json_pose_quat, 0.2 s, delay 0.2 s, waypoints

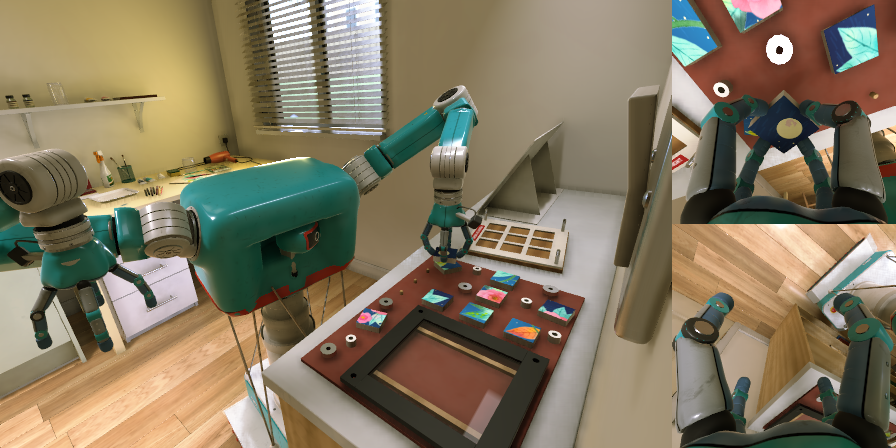R 271 -411 174, 0 0 -100, 0 100 0, 120, tips 0 -67 123, 66 0 123, 0 66 123, -66 0 123. L 391 253 81, 1 1 -100, 49 -87 0, 45, tips 0 29 123, 29 0 123, 0 -29 123, -29 0 123. Base. Camera 825 -363 472, -75 53 -38, 60 80 -8
{"right": {"position": [0.271, -0.411, 0.174], "rotation": [0.002, 0.000, 1.000, -0.001], "gripper": 0.120, "thumb": [0.000, -0.067, 0.123], "index": [0.066, 0.000, 0.123], "middle": [0.000, 0.066, 0.123], "ring": [-0.066, 0.000, 0.123]}, "left": {"position": [0.391, 0.253, 0.081], "rotation": [0.001, -0.967, -0.254, -0.005], "gripper": 0.045, "thumb": [0.000, 0.029, 0.123], "index": [0.029, 0.000, 0.123], "middle": [0.000, -0.029, 0.123], "ring": [-0.029, 0.000, 0.123]}, "base": [0.000, 0.000, 0.000]}

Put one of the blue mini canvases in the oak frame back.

{"right": {"rotation": [0.000, 0.000, 1.000, 0.000], "thumb": [0.000, -0.067, 0.124], "index": [0.066, 0.000, 0.124], "middle": [0.000, 0.066, 0.124], "ring": [-0.066, 0.000, 0.124]}, "left": {"position": [0.407, 0.343, 0.089], "rotation": [0.003, -0.823, -0.569, -0.007], "gripper": 0.031, "thumb": [0.000, 0.018, 0.119], "index": [0.012, 0.000, 0.116], "middle": [0.000, -0.012, 0.116], "ring": [-0.013, 0.000, 0.116]}, "base": [-0.001, 0.000, 0.000]}
